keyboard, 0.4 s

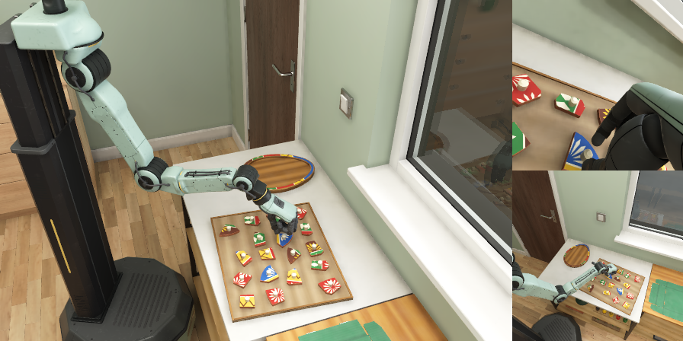R 74 1218 1263, 0 100 0, 98 0 -19, 10, tips 19 36 149, 21 77 150, 8 52 90, -13 48 80. Base. Camera 2025, -1 60 80, 100 2 0

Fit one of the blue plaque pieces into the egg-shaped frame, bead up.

> f9 x1
